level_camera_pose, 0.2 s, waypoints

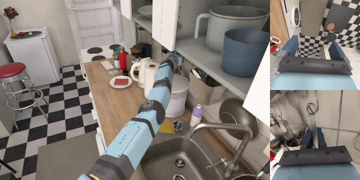R 257 457 999, 58 -12 81, 81 4 -58, 17. L -586 203 458, 0 100 0, -94 0 -34, 94. Camera 846, -2 59 81, 100 4 0
R564614500558488581581504442017 L353551365500600500406500466094

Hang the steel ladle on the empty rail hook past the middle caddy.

R564613500558488581581504442000 L353551364
